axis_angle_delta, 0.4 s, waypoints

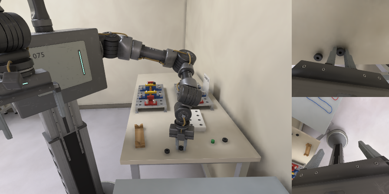R 352 -160 390, 0 0 -100, 0 -100 0, 110. L 440 346 15, 0 0 -100, 86 50 0, 25. Camera 801 -205 611, -66 61 -43, 70 71 -6

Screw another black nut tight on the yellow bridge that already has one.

left position: -12.7 7.7 4.0; rotation: -0.01 0.01 1.00 23.6; gripper: 0.0
